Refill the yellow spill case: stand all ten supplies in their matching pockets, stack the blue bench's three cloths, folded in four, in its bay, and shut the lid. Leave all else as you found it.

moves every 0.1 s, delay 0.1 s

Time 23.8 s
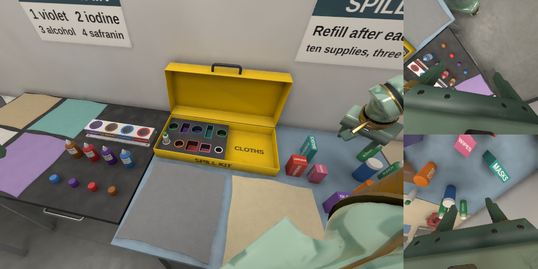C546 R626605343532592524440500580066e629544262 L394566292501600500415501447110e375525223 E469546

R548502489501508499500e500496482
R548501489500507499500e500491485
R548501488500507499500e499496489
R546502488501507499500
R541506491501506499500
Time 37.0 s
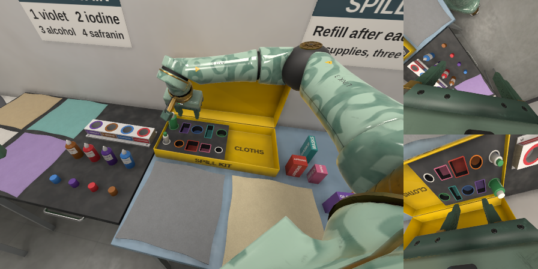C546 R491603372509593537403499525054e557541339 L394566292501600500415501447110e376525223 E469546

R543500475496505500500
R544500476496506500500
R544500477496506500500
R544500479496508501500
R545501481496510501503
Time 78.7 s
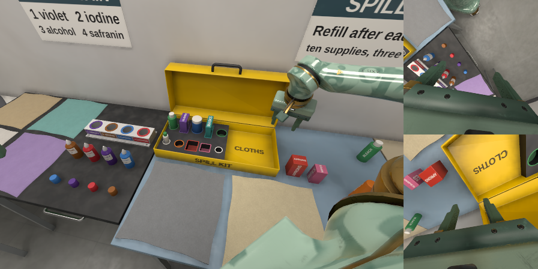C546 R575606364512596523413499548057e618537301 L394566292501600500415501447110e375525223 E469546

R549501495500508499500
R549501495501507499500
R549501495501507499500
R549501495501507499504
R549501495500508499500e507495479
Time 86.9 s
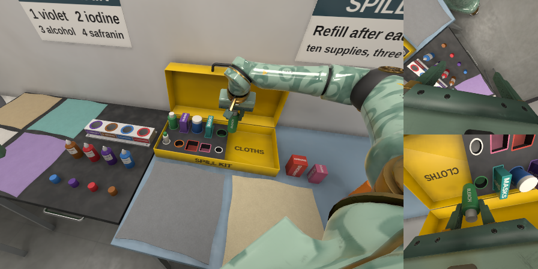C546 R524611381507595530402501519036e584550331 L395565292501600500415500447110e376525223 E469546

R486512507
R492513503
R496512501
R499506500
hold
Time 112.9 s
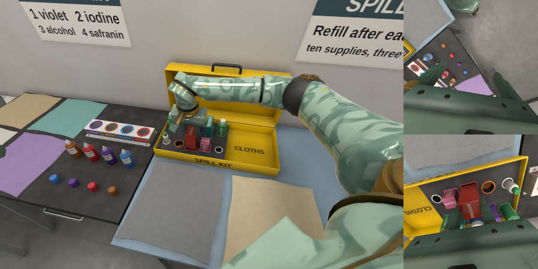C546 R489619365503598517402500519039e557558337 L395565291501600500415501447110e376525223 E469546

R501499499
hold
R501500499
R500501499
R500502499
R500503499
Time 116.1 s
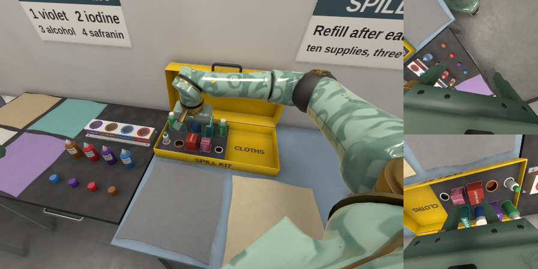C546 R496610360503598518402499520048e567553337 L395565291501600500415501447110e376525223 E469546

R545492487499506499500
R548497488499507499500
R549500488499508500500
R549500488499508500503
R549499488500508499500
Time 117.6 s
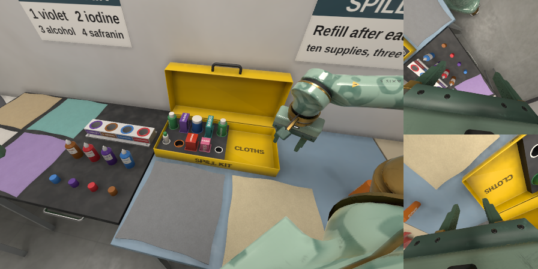C546 R570607341510598515418500557054e623532291 L395565291501600500415501447110e375525223 E469546

R544501478500509500500
R544501478500509500500
R544500477500509500500
R544500477500509500500e503488457
R544501477500509499500e501492459
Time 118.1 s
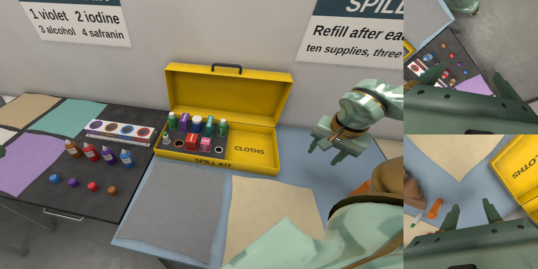C546 R594607330512599513428499570054e627523268 L395565291501600500415501447110e376525223 E469546

R543501478500509500500e498492464
R543501479500508500503e497492465
R539502481500507500500e497495470
R535503483499507500500e497498478
R528506487499505499500
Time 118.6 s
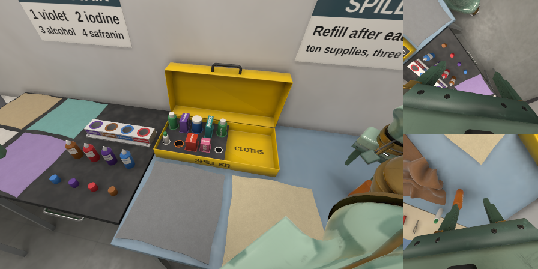C546 R616609319513599511439499579057e626520251 L394566292501600500415501447110e375525223 E469546

R521509491500503499500
R515511496
R511510498500501500500
R505507499
hold
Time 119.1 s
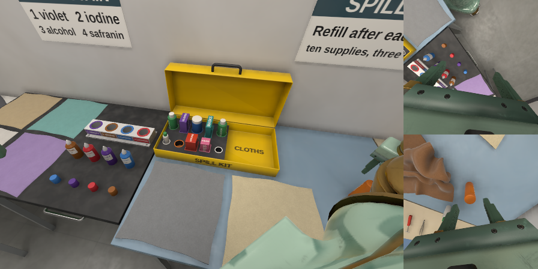C546 R625613316514599510443500582057e626521249 L394566292501600500415501447110e375525223 E469546

hold
R500499500
R501500500500500500494
R501506500
R500513501500500500497
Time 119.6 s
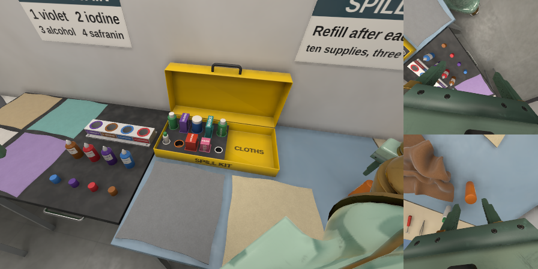C546 R625615316514599510443500582051e626522250 L394566292501600500415501447110e375525223 E469546

R500519501e503512507
R500521500e503513507
R500519500e503511505
R500514499
R500508499
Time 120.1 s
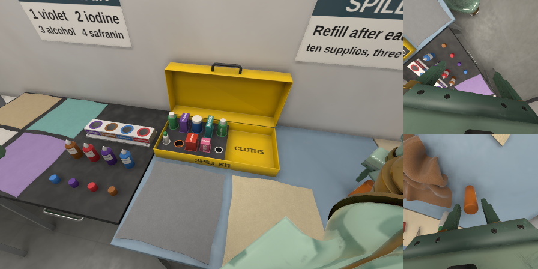C546 R625624316514599510443500582047e628527253 L394565292501600500415501447110e375525223 E469546

hold
hold
hold
R500499500500500500494
hold
hold
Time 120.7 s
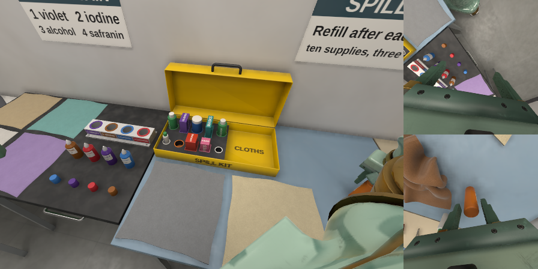C546 R625625316514599510443500582041e628527253 L394565292501600500415501447110e375525223 E469546

R500500500500500500494
hold
R500500500500500500494
hold
R500500500500500500494
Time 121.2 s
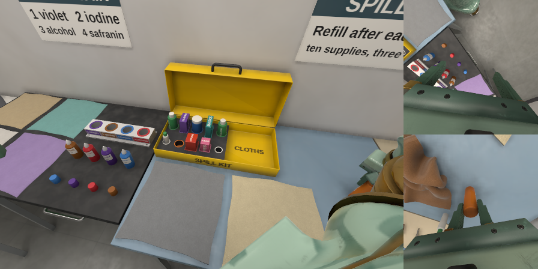C546 R625625316514599510443500582030e628527254 L394565292501600500415501447110e375525223 E469546

hold
R500500500500500500494
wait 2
R500494499
R500487499
R500479500
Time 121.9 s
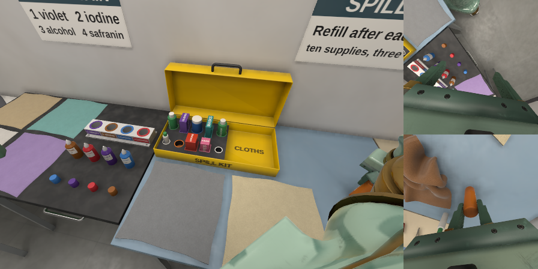C546 R625623316514599510443500582029e627526253 L394565292501600500415501447110e375525223 E469546

R498474502e497489491
R490471507
R482471512
R473474517500499500500
R467478520500497500500e501497519
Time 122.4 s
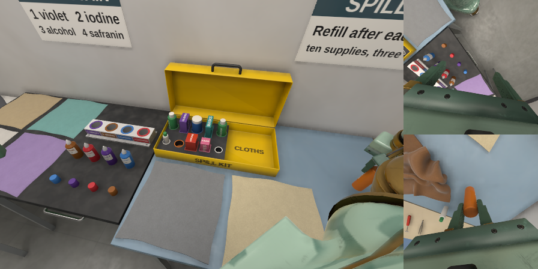C546 R618608321514598510442500582029e626520253 L394565292501600500415501447110e375525223 E469546

R462486521500494500500e503502523
R459492521500491500500e502505530
R457496520500489500500e501506534
R457497520500489500500e500508536
R457496520500489501500e498510537
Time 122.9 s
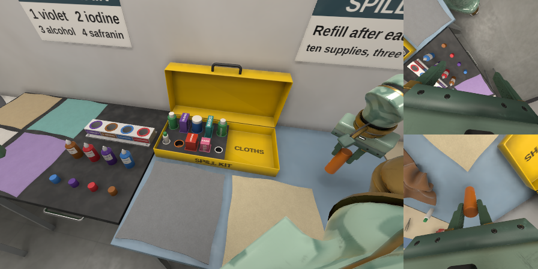C546 R596604331513598512430501572029e627522269 L394565292501600500415500447110e376525223 E469546

R457496520500489501500e496512539
R457497520501489500500e494514540
R457497520501489500500
R457497518500489500500
R456497516500490500500
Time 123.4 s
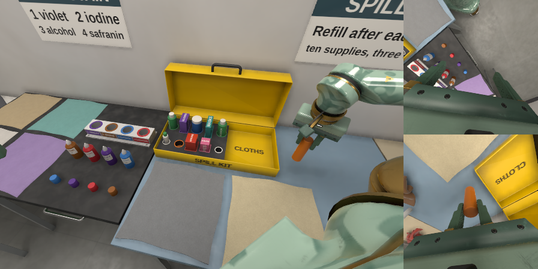C546 R573602342510598514417500556029e623530291 L394566292501600500415500447110e375525223 E469546

R455498514500491500500
R454498513500492500500
R454499512500493500500
R454499512500493500500
R454498512501492501500
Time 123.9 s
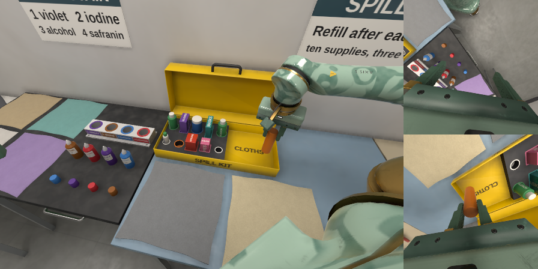C546 R549602349508599515410501544029e610542312 L394566292501600500415500447110e376525223 E469546

R454498512501492501500
R454498512500492500500
R454499512500493500500
R453498512501493500500
R453498512501492500500
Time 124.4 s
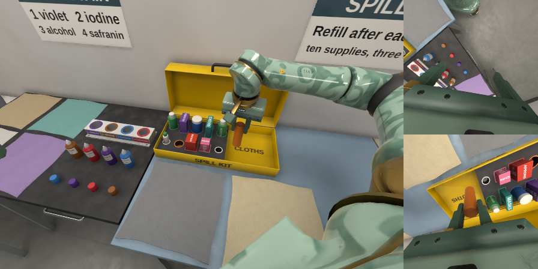C546 R524601355506599516405501531029e590551328 L394566292501600500415500447110e376525223 E469546

R454498512500492500500
R454499511500493501500
R454499511501494501500e460498515
R454499512501495501500e458492514
R455499513
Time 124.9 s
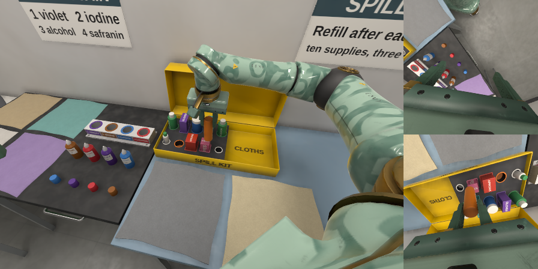C546 R499601361504599516402501520029e568551337 L395565292501600500415500447110e376525223 E469546

R455500513
R457502512e457493505
R462505511
R472513508
R484522504
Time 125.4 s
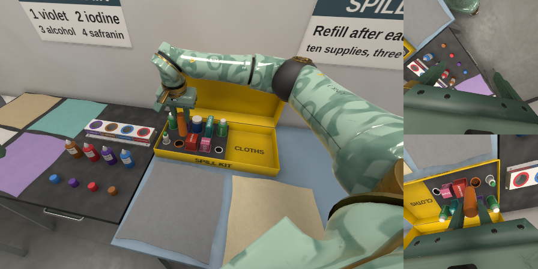C546 R479603367504599516402501519029e546550339 L395565292501600500415501447110e376525223 E469546

R492525502
R497524501
R499519500e497506499
R500513500e500503499
R500506500
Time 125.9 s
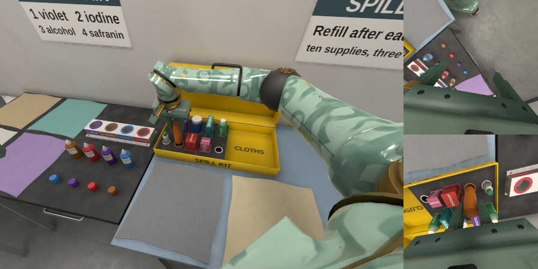C546 R476615368504599517402500519029e543555338 L395566292501600500415501447110e376525223 E469546

hold
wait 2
R501500500
R501501500
R501502500
R501503500
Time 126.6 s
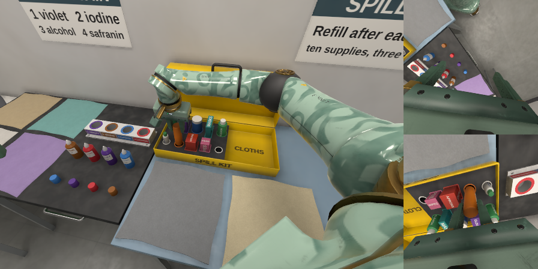C546 R476616368503599517402500519029e543555337 L394566292501600500415501447110e376525223 E469546

R500504500
R500504499
R500505499
R500506499
R500507500
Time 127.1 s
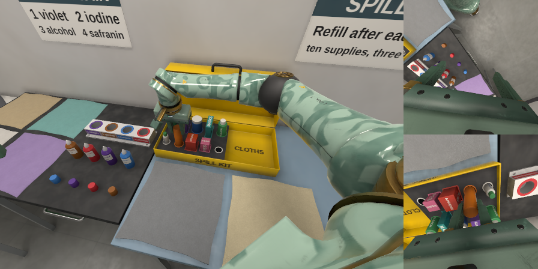C546 R476619368504599517402500519029e543557337 L394566292501600500415501447110e376525223 E469546

R500508500
R500508499
R501508499
R501507500
R500505500
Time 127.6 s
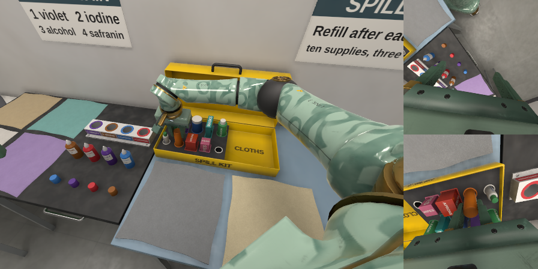C546 R476623368504599517402500519029e543559337 L394566292501600500415501447110e376525223 E469546

R500503499
hold
hold
hold
R500500500500500500510
R500500500500500500507
